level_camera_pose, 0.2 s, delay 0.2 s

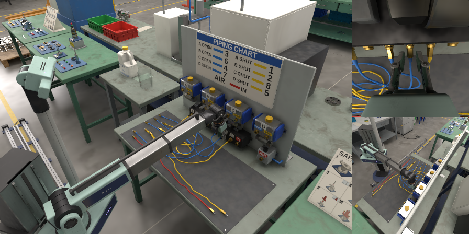R 235 1055 1174, 20 96 18, 64 0 -77, 28. Base. Camera 1125, -3 61 80, 100 4 0
R559764543520596518564500423028 B500500500

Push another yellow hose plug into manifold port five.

R553750532523596514550500414028
